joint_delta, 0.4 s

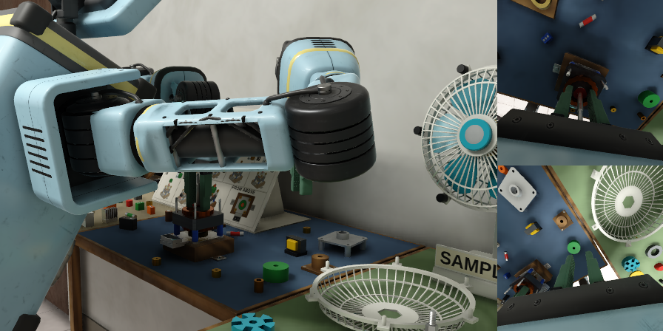R joints 131 71 -79 125 -77 104 -105, 399 -331 172, 0 0 -100, -34 -94 0, 22. L joints 129 1 -91 104 -83 88 -68, 366 -78 101, 0 0 -100, 15 -99 0, 29. Torso joints 341. Base. Camera -301 -998 371, 65 74 -17, 76 -65 1

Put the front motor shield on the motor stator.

R453402475393433461389558 L562505561476575550484500 B500500500
